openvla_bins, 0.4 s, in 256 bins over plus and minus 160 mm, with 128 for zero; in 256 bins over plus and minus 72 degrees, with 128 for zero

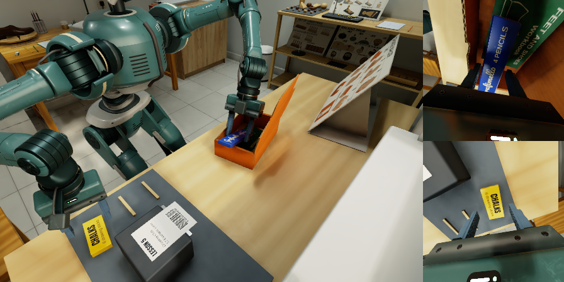R -269 178 519, 1 76 64, -83 36 -42, 67. L 85 -20 763, -18 92 34, 86 32 -40, 55. Base. Camera 1339, -1 -76 -64

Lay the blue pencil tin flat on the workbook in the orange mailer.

128 128 128 128 128 128 155 128 132 129 128 128 128 127 128 128 128
